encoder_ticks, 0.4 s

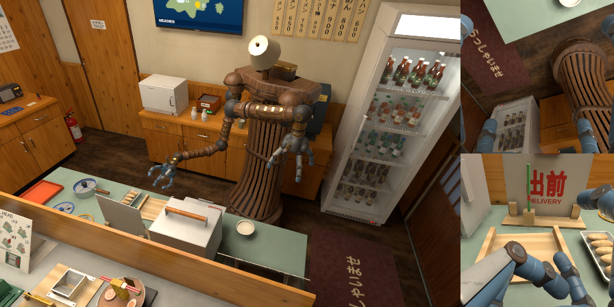R joints 40 7 -30 97 73 -37 67, 825 -232 141, 90 42 -4, 28 -67 -69, 0, tips 0 34 122, 78 0 179, 0 48 179, -48 0 179. L joints -21 109 66 110 -117 -104 44, 485 520 543, -1 0 -100, 77 -64 0, 195, tips 0 110 179, 110 0 179, 0 -110 179, -110 0 179. Torso joints 369. Base. Camera 1414 937 1319, -60 -53 -60, -68 73 3
2500,2123,1711,3150,2876,1623,2816,0,0,34,122,78,0,179,0,48,179,-48,0,179,1804,3288,2803,3296,720,859,2554,195,0,110,179,110,0,179,0,-110,179,-110,0,179,369,0,0,2048

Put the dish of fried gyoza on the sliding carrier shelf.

2514,2149,1717,3136,2829,1578,2718,0,0,34,122,78,0,179,0,48,179,-48,0,179,1804,3288,2803,3296,720,859,2554,195,0,110,179,110,0,179,0,-110,179,-110,0,179,369,0,0,2048
